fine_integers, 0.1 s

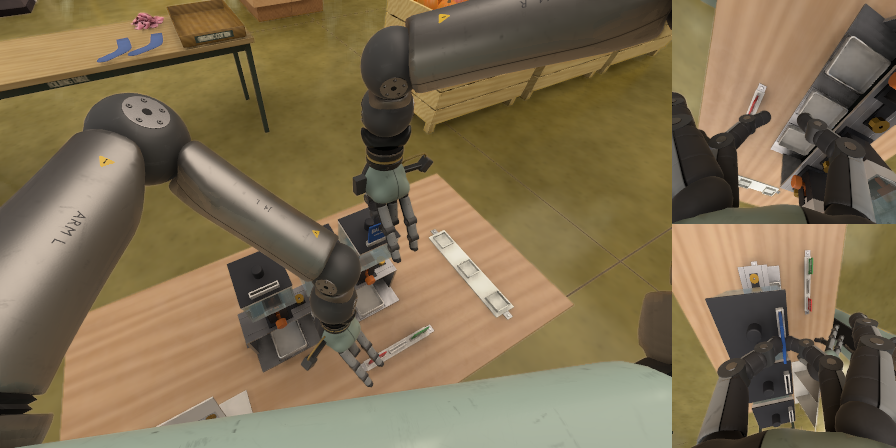R 457 -142 409, -15 -6 -99, -93 -32 16, 0, tips 0 -9 144, 23 79 145, 0 7 146, -23 89 140. L 291 -34 197, -4 -3 -100, 73 68 -5, 30, tips 0 25 145, 23 -103 129, 0 -23 147, -23 -98 133. Base. Camera 130 -9 864, 59 -7 -80, -12 -99 0
45715,-14229,40889,24470,-17394,-1351,0,0,-904,14425,2303,7874,14495,0,661,14611,-2303,8876,14019,29117,-3368,19655,-12499,-28552,673,3010,0,2479,14502,2303,-10261,12915,0,-2301,14670,-2303,-9802,13317,0,0,0

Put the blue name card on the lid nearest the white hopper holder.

45652,-14276,40307,24497,-17415,-1327,0,0,271,13863,2303,7859,14505,0,-1170,13672,-2303,8901,14037,29022,-3409,19685,-12501,-28555,655,3006,0,2416,14468,2303,-10232,12973,0,-2347,14675,-2303,-10263,12866,13,8,2
